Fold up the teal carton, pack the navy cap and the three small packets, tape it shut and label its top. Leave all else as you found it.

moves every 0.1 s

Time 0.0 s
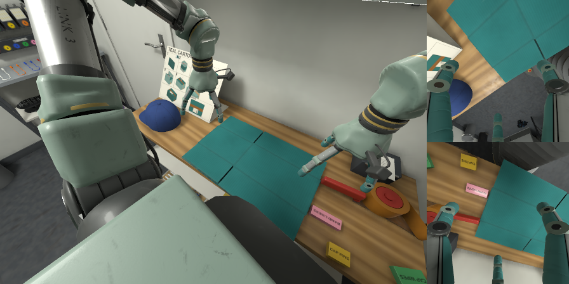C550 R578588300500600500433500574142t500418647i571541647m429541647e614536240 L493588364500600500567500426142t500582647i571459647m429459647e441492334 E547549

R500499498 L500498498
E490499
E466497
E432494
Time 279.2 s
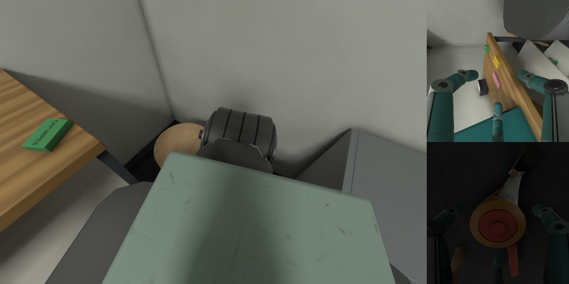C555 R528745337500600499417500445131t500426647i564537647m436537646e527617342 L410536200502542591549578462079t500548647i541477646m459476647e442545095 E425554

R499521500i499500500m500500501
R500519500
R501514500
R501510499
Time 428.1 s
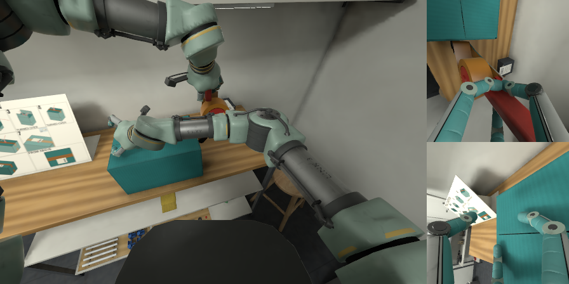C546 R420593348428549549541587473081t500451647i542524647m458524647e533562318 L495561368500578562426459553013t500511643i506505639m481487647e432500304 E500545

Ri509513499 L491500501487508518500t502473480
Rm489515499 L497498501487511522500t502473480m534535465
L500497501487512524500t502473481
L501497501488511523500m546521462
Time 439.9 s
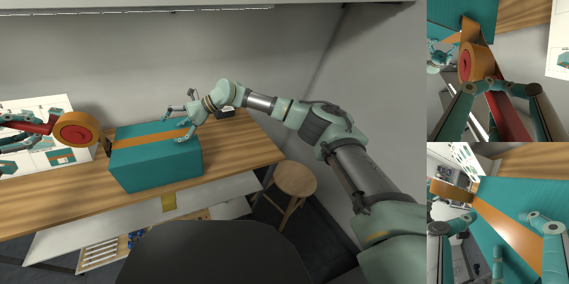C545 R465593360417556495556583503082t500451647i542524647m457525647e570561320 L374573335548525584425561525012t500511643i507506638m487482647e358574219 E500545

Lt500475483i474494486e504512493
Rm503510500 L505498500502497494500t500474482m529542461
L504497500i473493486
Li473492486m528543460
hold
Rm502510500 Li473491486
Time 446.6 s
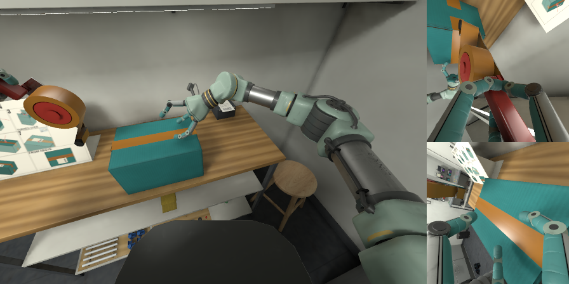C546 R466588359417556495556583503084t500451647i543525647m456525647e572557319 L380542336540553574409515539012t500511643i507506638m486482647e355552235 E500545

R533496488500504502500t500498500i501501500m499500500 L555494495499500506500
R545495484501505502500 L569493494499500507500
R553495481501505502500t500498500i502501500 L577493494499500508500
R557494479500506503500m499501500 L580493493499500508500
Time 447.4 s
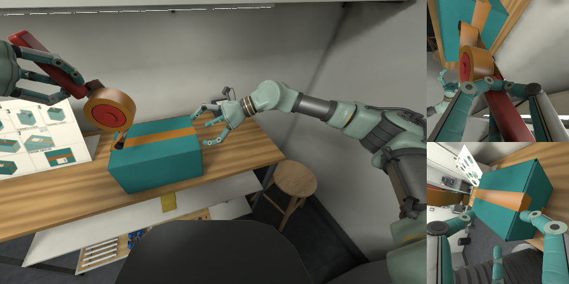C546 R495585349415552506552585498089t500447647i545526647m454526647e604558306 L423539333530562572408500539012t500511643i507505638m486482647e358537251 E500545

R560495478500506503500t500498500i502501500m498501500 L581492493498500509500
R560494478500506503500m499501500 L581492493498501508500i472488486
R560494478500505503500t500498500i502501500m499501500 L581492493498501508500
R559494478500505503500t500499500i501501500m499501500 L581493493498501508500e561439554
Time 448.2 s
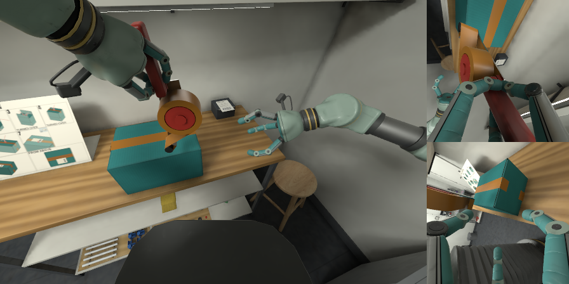C546 R531582336413546517545589492097t500444647i549528647m451528647e632560276 L472536329518571568410484541012t500510643i507505638m486482647e392499282 E500545

R557494479500506503500t500499500i501501500 L580494493497501508500
R553494480501505502500 L577494493498501508500
R546495482500504502500 L572494493498501508500i478499488m530540462
R535496486500503502500 L557495494498501506500
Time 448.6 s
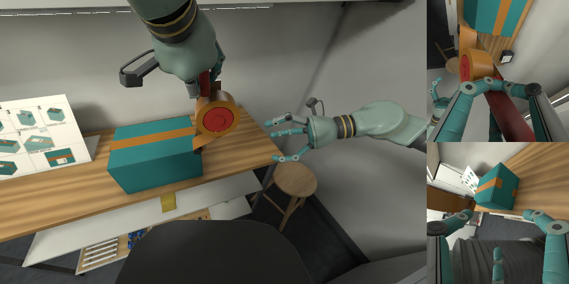C546 R548581330413543523542590489098t500443647i549529647m451529647e640559259 L496534327511574566412476542012t500510643i507505639m485483647e419488290 E500545

R523497490500502501500 L541496495499501504500i477498488
R512498494 L522497497499501502500t501475483i473506479m530539463
Lt501475483
Lt501475483i474505480m529539464
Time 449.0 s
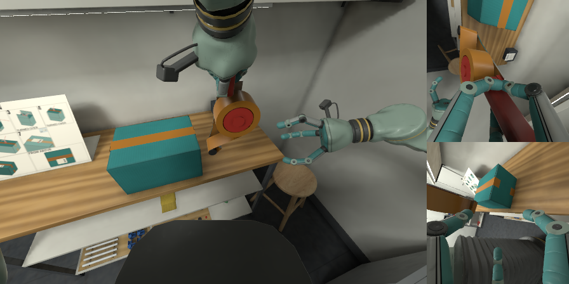C545 R554580328413542524541591489098t500443647i549529647m451529647e641558253 L506534326509576565414473543012t500511643i507506639m485484647e431485291 E500545

Lt501475483m529539465
L500498498t501476483i474505481
Lt501476483m528538465
Lt501476483m528538466
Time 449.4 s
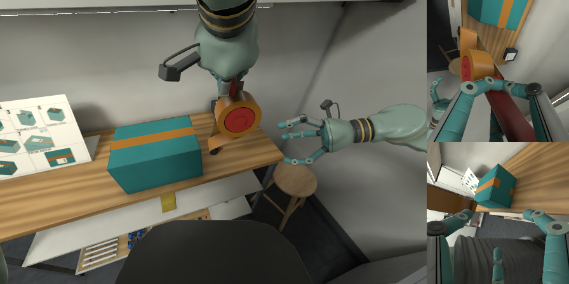C545 R555580328413543524541590489098t500443647i549529647m451529647e641558253 L507534326509576564414473543013t500512644i507507639m484485647e432485291 E500545

Lt501475483
R498498499 L497498499t501474482
R497498499 Lt501474482i474504480
R497498499 L497498499t501474482
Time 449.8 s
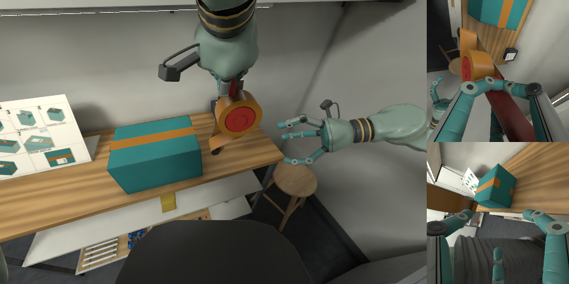C545 R555580328413543524541590488098t500443647i549529647m451529647e641558253 L507534326509576564414473543013t500512644i507507639m484485648e432485291 E500545

Lt502475483
Lt502475483
Lt502475482
Lt502474482
Lt502474482m528538466
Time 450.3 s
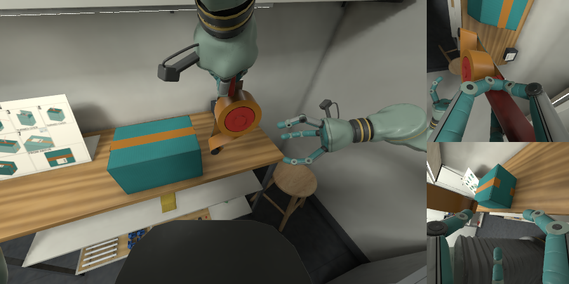C545 R554580328413543524541590489098t500443647i549529647m451529647e641558253 L507534326509576564414473543013t500512644i507507639m484485648e431485291 E500545

Lt502474483i474505480m529538466 B501498500
Lt502474482 B504492501
Lt502474482m528538466 B510482502
Lt502474482 B515471504
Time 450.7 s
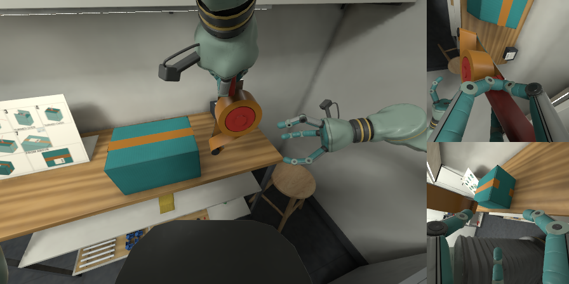C545 R555580329413543524542590489098t500443647i549529647m451529647e642558253 L507534327509576565414474543013t500512644i507507639m484486648e432486291 E500545

R504501502 Lt502474482i474504480 B520462505
Lt502474482m528537467 B524454506
Lt502474482 B528448506
Lt502474482 B530444507
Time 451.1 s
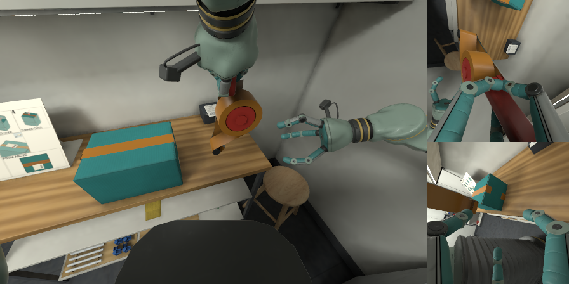C545 R555580328413543524541590488098t500443647i549529647m451529647e638558252 L507534327509576564414473543013t500512644i507507639m483486648e429486290 E500545

Lt502474482i474505480 B531442507
Lt502474482 B531442507
Lt502474482 B531443507
Lt502474482 B529446507
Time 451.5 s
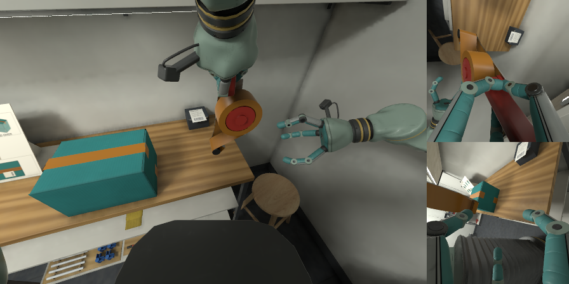C545 R554580328413543524541590489098t500443647i549529647m451529647e641558253 L507534326509576564414473543013t500512644i507507639m483486648e431485291 E500545

Lt502474482 B527450506
Lt502474482 B523457505
Lt502474482m528538467 B519465505
Lt502474482 B514474504
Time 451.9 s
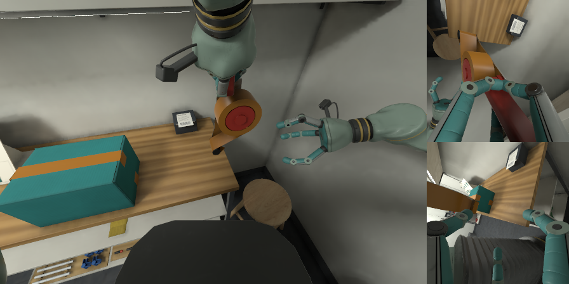C546 R553581328413542524541591488098t500443647i549529647m451529647e638558252 L506534326508576564414473543013t500512644i507507639m483486648e428485289 E500545

Lt502474482m528537467 B508484502
Lt502474482
Lt502474482i474505479m530536467
Lt502473481i473505478m531536466
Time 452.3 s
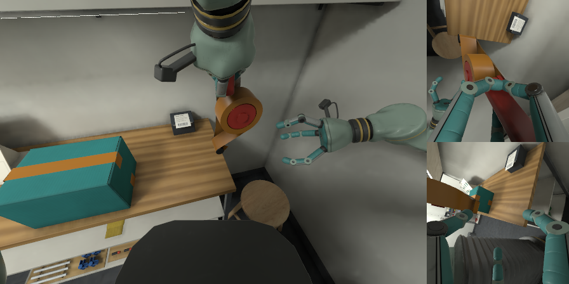C545 R554580328413543524541590489098t500443647i549529647m451529647e641558253 L506534326509576565414473543013t500512644i507506639m481487648e430485290 E500545

R500499499500501500500 Lt502473481
Lt502473481
Lt502473481
R500499500 Lt502473481
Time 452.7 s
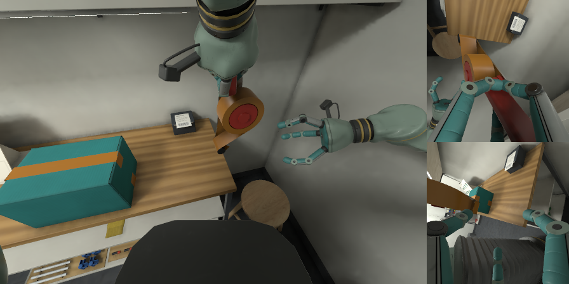C546 R555581328413542525541591488098t500443647i549529647m451529647e641558253 L507534326509576564414473543013t500512644i507506639m481487648e431485291 E500545

Lt502473481i473506478
Lt502473481
R497498498 Lt502473481
Lt502473481
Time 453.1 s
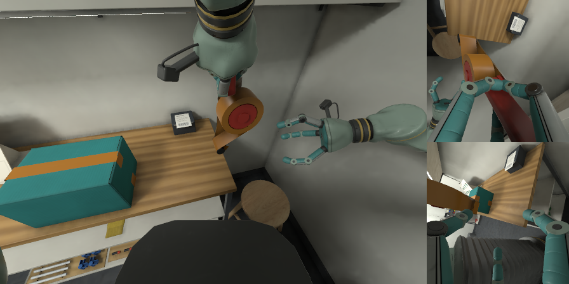C545 R554580328413543525541590488098t500443647i549529647m451529647e642558253 L507534326509576564414473543013t500512644i507506639m481487648e432485291 E500545

Lt502473481
Lt503473481
Lt503473481
L496502499499498498500t503473481
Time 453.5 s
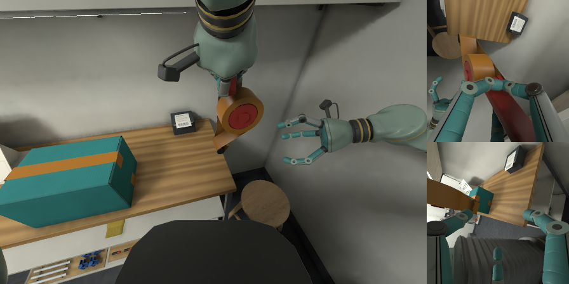C546 R554580328413543525541590488098t500443647i549529647m451529647e641558253 L507534326509576564414473543013t500512644i507506639m481487648e431485291 E500545

L493509501498495497500t503473481
L487523505495490494500t503473481
L480540510492484491500t503473481
L474554515489478488500t503473481m530536466
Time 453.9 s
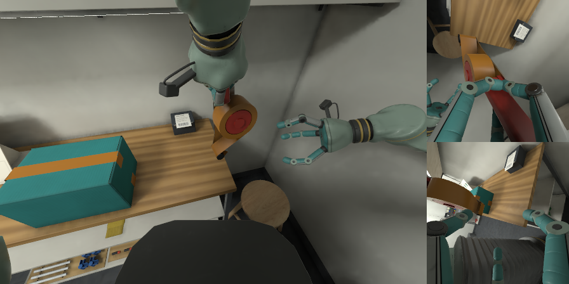C545 R554580328413543525541590488098t500443647i549529647m451529647e641558253 L503543329506579561408481534013t500512644i507506639m481487648e430489294 E500545

L471563519487474486500t503473481
L470567522486471486500t503473481
L470568525485470486500t503473481
L470567527484469487500t503473481m531536466
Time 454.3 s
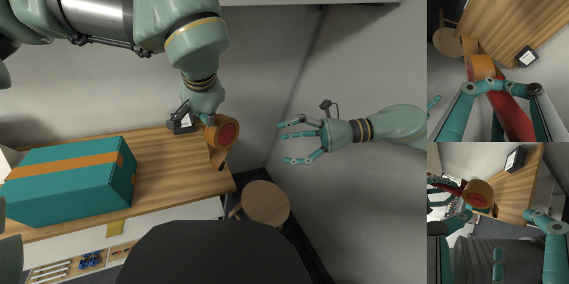C546 R554580328413543525541590488098t500443647i549529647m451529647e641558253 L495561335502586550401496510013t500512644i506506639m480488648e424503305 E500545

L471566530484469488500t503473481m532535466
L471562534484469488500t503473481
L471556537485469489500t503473481
L469545543486468490500t503473481e488544513
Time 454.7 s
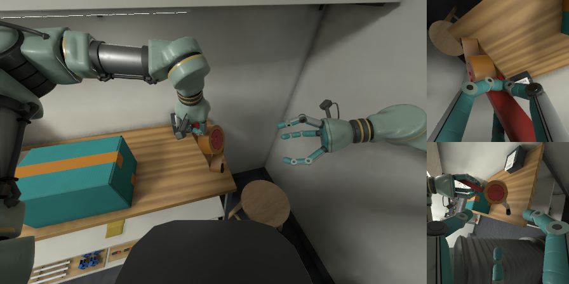C546 R554580328413543525541590488098t500443647i549529647m451529647e642558253 L486584347499595532404508472013t500512643i506506639m479489648e418521312 E500545

L467534548488467491500t503473481e492534509
L466520555490466492500t503473481
L465508560492465493500t503473481m535532465
L466501561493466494500t502474482
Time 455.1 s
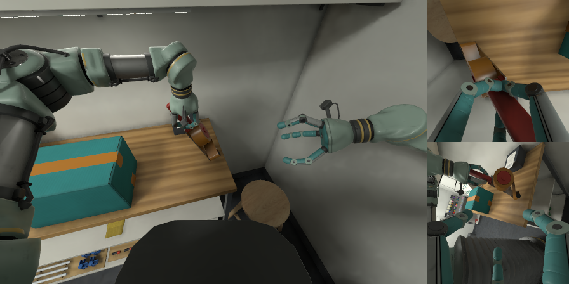C546 R554580328413543525541590488098t500443647i549529647m451529647e642558252 L476592364497598519422509438013t500511643i505504639m475493649e417530315 E500545

L468498560495467495500t502474482i474507479m538529465
L472506547496474496500t502474482
L480516529498483497500t502474482i474508478m540528464
L481527507t502474482m541527463
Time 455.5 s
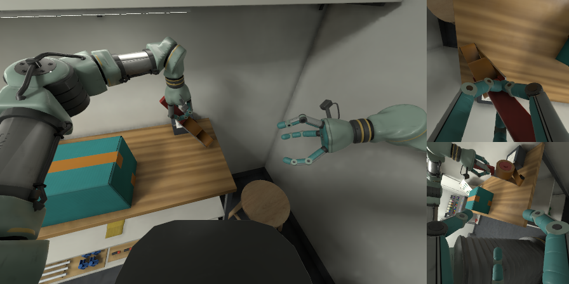C546 R554580328413543525541590488098t500443647i549529647m451529647e642558252 L469594377496599512441508420013t500511643i505504639m474494649e423534317 E500545

L478533490499498499500t502475482
L474537480499501499500t502475483i475508479
L474542477499502499500t502475483
L478548478498502499500t500474482i474508478m547520461
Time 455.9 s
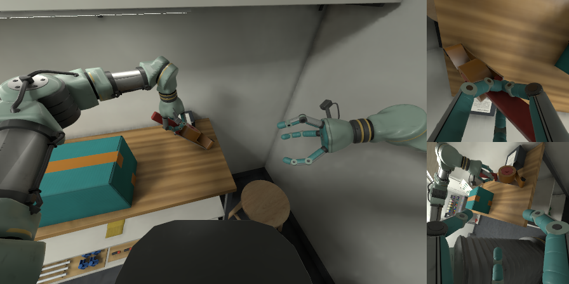C545 R554580328413543525541590488098t500443647i549529647m451529647e642558253 L461607374498599511442507419013t500511643i506504639m475493649e415541317 E500545

L484551481498502500500
L490551485
L494549488499502501500
L496546491t500475483m543525462
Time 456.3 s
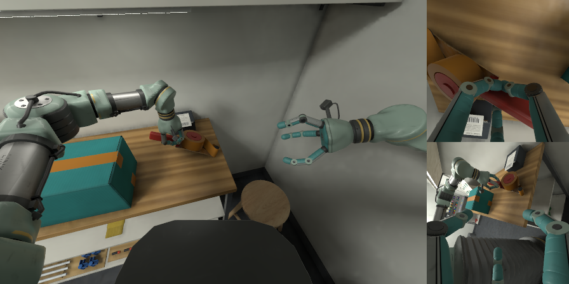C546 R555580328413543525541590488098t500443647i549529647m451529647e642558252 L458623369498600508440506420012t500510643i507505639m481485648e409551315 E500545

L497541494i473507479m540528463
L498534496500501500500t500475482i473506478
L499524497t500474482m537531464
L500514498i472506478m536532464
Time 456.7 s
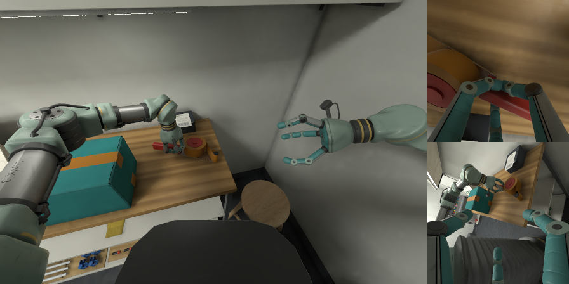C546 R555580328413543525541590488098t500443647i549529647m451529647e642558252 L457633368498600508440505420012t500511643i507506639m484484647e409558315 E500545

L500507498m535533465
Lt500474481i472505477
Lm534534464
hold
hold
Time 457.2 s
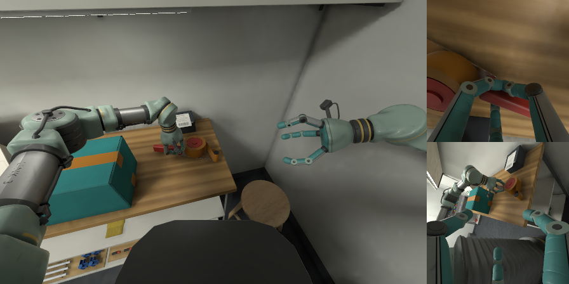C546 R555580328413543525541590488098t500443647i549529647m451529647e642558253 L457635368499600508439506421012t500511643i507506639m484484647e409560315 E500545

L500499502500496501500i471504478m534535464
L501499505500493501500
L503499508500490501500i471503478e515511506
L503500508500489502500t500479487i478505484m531529473e514518504
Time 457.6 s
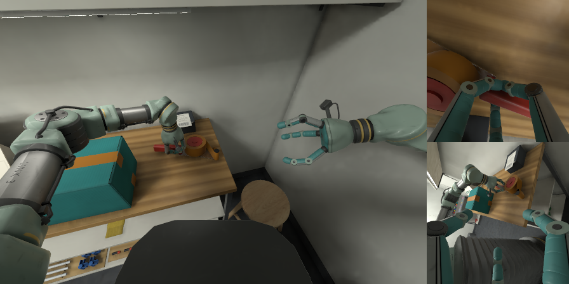C546 R555580328413543525541590488098t500443647i549529647m451529647e642558253 L458635370498600508444506418012t500511643i507506639m484484647e410561316 E500545

L501500506500491502500t500493496i492501495m511510494e512518503
L500500502t500501500i501500500m499500500e509511503
Lt500502500i501499500m498500500
Lt500502500i502498501m497500500
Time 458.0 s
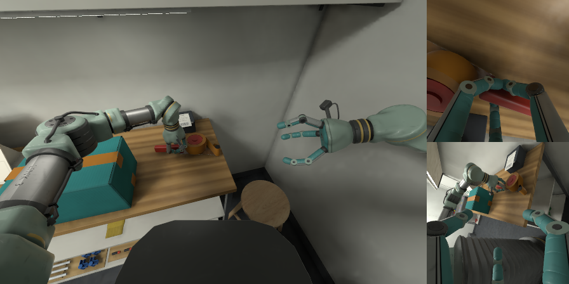C546 R554581328413543525541590488098t500443647i549529647m451529647e642558253 L458636371496600508450505414017t500514644i509506639m483482647e412565316 E500545

Lt500503499i503497500m497500499
Lt500513501i517486505m489498499
Lt500516502i524478507m486497499
Lt500513502i525477506m489500500
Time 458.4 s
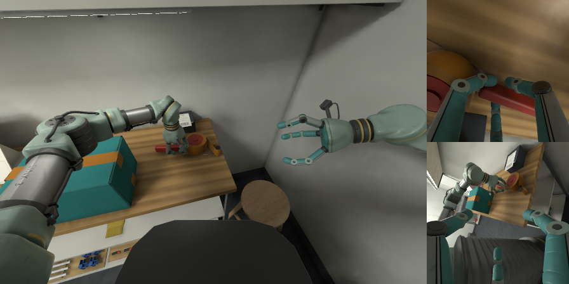C546 R554580328413543525541590488098t500443647i549529647m451529647e642558253 L458636371495600508450505413038t500526645i522496643m473480647e412565316 E500545

Lt500507501i520480503m497502500
Li512484501m501503500
Lt500502500i505487500
Li500492500
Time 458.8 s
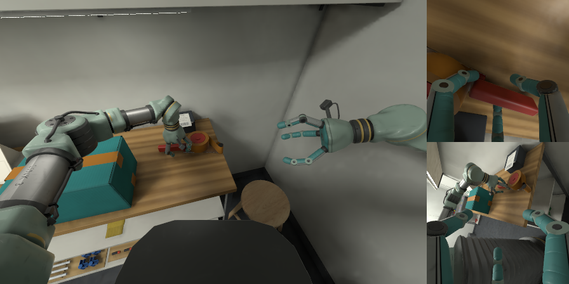C546 R555580328413543525541590488098t500443647i549529647m451529647e642558253 L458636371495600508450505413061t500533646i540476646m470482647e412565316 E500545

Li497496500
L499499499i495500501m501502500
Li493502501
Li491504501
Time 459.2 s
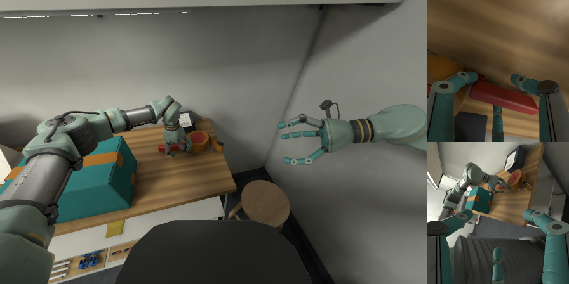C546 R554580328413543525541590488098t500443647i549529647m451529647e642558253 L458636371495600508450505414061t500534646i538474647m469482647e412565316 E500545

Li490505500m502502500
Li490506499
Li491506498m503502499
R500499500t500501500 L499497499t500502500m502501499
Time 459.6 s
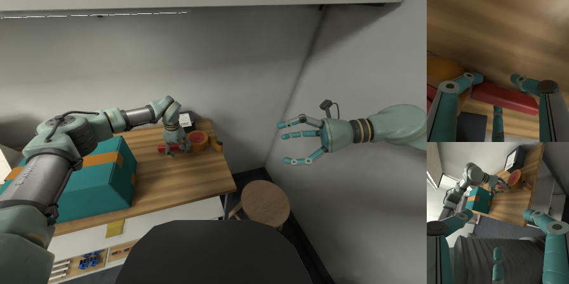C546 R554580328413543525541590488098t500443647i549529647m451529647e642558253 L458636371496600508450505414054t500534646i530480647m469483647e412565316 E500545

R503501503500502499500 L499491499i496503499
R509504509499505499500m501500500 L499482499500499499500t500505501i501500500m498499500
R519509518499509498500t500504500i495497500m505497500 L498468497500500497500t500504500i503499500m497498500
R528514527498514497500i496497500m504497500 L497457492501501494500t500501500i502498500m498499500
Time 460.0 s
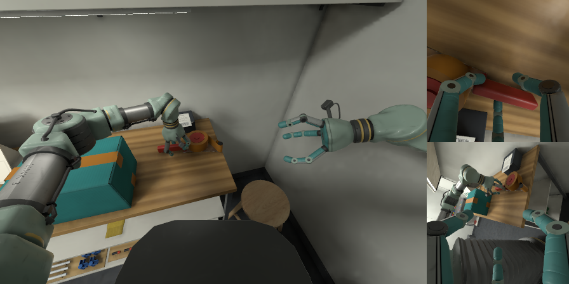C546 R556581330414543527541590487097t500444647i549529647m451529647e642558252 L458633371496600508450505413055t500538647i529483646m469482647e411562316 E500545

R536519534498517496500t500504500i496497500m504497500 L494452483503503487500i502499500m499499500
R540522539497520496500t500508500i492495500m504497500 L490451473505505480500i499501500m501500500
R542523542497521496500t500509500i496498500m504498500 L486452464507507474500t500491498i489507497m512506497
R543523543497522496500t500511500i492496500m509495500 L484454458508509470500t500495500i497502500m504502500
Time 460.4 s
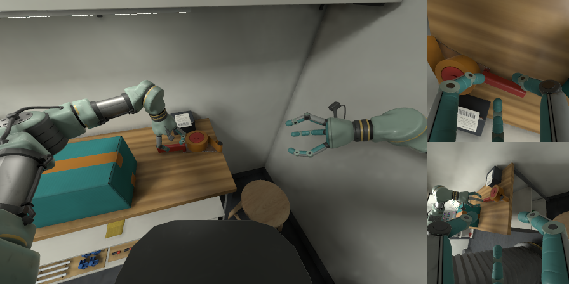C546 R568588341422547540541588477082t500451647i542524647m456525647e641559252 L457619366510599511449515415057t500537646i530482646m468482647e396559309 E500545

R544523543498522496500t500501500i497499500m503499500 L483455455509509469500t500499500i499501500m501501500
R545523543499522496500t500504499i491495499m508496499 L483455455510509468500t500490497i489507496m511507496
R545524544499522497500t500505500i496498500m504498500 L484455455511509468500t500496501i499501501m502501501
R545524544499522497500t500511500i490494500m510494500 L484455455511509467500t500494499i492504498m508505498
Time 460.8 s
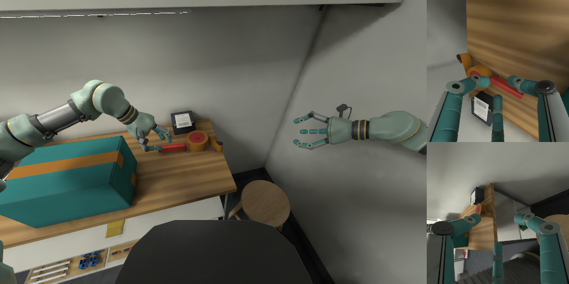C546 R584596357437551558537586464065t500460646i534520646m465521646e641561255 L453603351547586518451543424034t500527645i520488644m479488644e376563291 E500545

R544524544499523498500t500511500i491495500m510494500 L484456455512509467500t500503502i504498502m497498502
R544523543500522498500t500502500i497498500m503498500 L484457455512508468500t500497501i500500502m501501502
R541522541500521498500t500501500i499500500m501500500 L485459457512507469500m500500502
R537520536501519499500t500504500i496498500m504498500 L486462461511506472500t500496501i498501501
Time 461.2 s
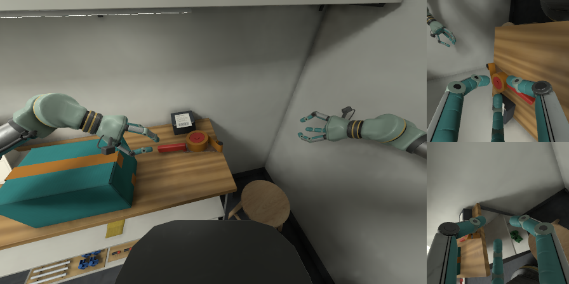C545 R599604371453553570529585456050t500467646i528517646m471517646e639564261 L449589338575562522464567435034t500525647i522488647m478488647e363566270 E500545

R529515527501515499500t500505500m504498500e493503517 L490469469509505477500t500491497i488507495m512507495
R520510518501511499500t500504500i496497500m504497500 L493478478506503484500t500499500i499501500m501501500
R512505510t500504500i496497500m504497500 L496487488
Rt500504500i496498500m504498500 L498493494
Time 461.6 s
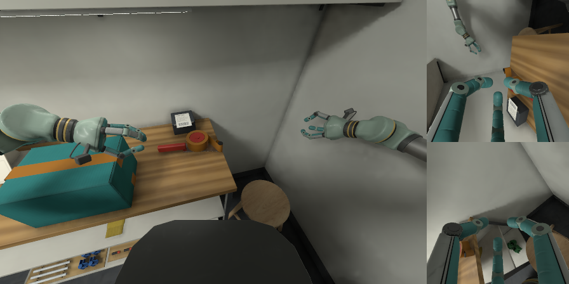C545 R607608379463553576523585453039t500473646i523514646m476514646e638564265 L446581330587544523476578442026t500522646i518490646m482490646e358565257 E500545

Rt500501499i498499499m502499499
Rt500505499i493496498m507496498 Lm499499500
Rt500500501i500499500m500499500
R499498499t500503500i496497499m504497499
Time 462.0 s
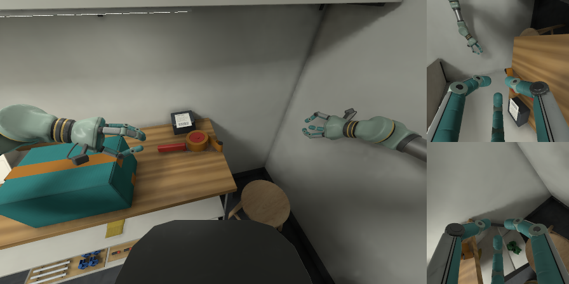C545 R608609379464553577523585452028t500477646i518510645m481510645e637564265 L446580330588543522477578442030t500523647i520489647m480489647e358565257 E500545

Rt500499500i502501501m498501501
Rt500499500
L501499499
hold
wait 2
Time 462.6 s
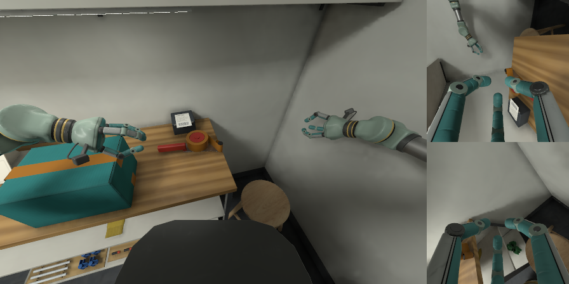C545 R608609379464553577523585452031t500476646i520511646m479512646e637564265 L446580330588543522477578442030t500523647i520489647m480489647e358565257 E500545

hold
B500503501
B500511504
B500522509
